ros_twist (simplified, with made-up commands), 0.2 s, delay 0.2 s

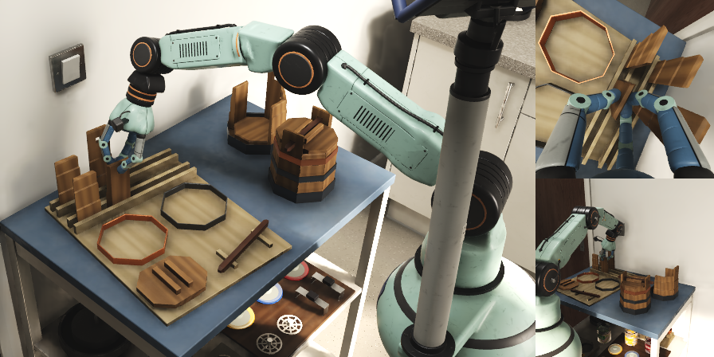R 664 230 128, 5 40 -91, 99 -12 1, 4, tips 0 -14 145, 6 6 143, -6 6 143. Base. Camera -325 1044 1079, 47 -64 -61, -77 -63 7

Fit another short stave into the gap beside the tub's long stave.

twist: {linear: {x: 0.002, y: -0.004, z: 0.074}, angular: {x: 0.00, y: 0.00, z: 0.00}}
gripper: {position: 0.000}
thumb: {thumb_x: 0.000, thumb_y: 0.000, thumb_z: 0.000}
index: {index_x: 0.000, index_y: 0.000, index_z: 0.000}
middle: {middle_x: 0.000, middle_y: 0.000, middle_z: 0.000}
cmd_vel: {linear: {x: 0.000, y: 0.000}, angular: {z: 0.00}}
